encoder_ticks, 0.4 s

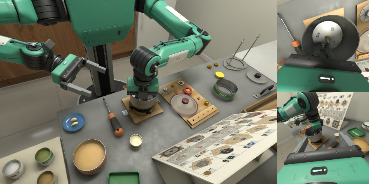R joints 122 72 -133 138 -1 -13 -88, 510 -167 182, 63 73 -26, 76 -65 0, 110. L joints 79 13 -75 90 79 -102 48, 580 -20 62, 0 0 -100, 43 90 0, 18. Torso joints 553. Base. Camera 906 -230 550, -58 35 -74, 46 89 6
3439,2869,535,3619,2035,1899,1044,110,2944,2201,1189,3071,2943,890,2599,18,553,0,0,2048

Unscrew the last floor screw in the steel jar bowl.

3433,2870,538,3620,2031,1898,1045,110,2976,2207,1176,3076,2975,895,2604,15,555,0,0,2048
